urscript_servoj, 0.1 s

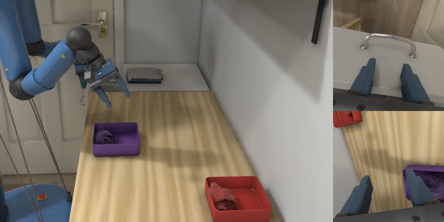R joints 34 8 128 17 -110 -114, 466 -405 1052, 50 -1 -87, -87 1 -50, 59. L joints 59 0 83 8 -78 -61, 298 512 736, 16 0 -99, 2 100 0, 45. Torso joints 731. Base. Camera 453 -1630 1590, 13 89 -43, 99 -12 3
servoj([0.5974, 0.1378, 2.2406, 0.2943, -1.9130, -1.9882]) # right
rq_move(95) # right
servoj([1.0214, 0.0018, 1.4426, 0.1427, -1.3600, -1.0662]) # left
rq_move(133) # left
set_torso([0.731])
set_base([0.000, 0.000, 0.0000])

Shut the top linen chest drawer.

servoj([0.5970, 0.1385, 2.2390, 0.2939, -1.9123, -1.9881]) # right
servoj([0.9853, 0.0248, 1.4144, 0.1701, -1.3312, -1.0376]) # left
set_base([0.000, 0.000, 0.0006])
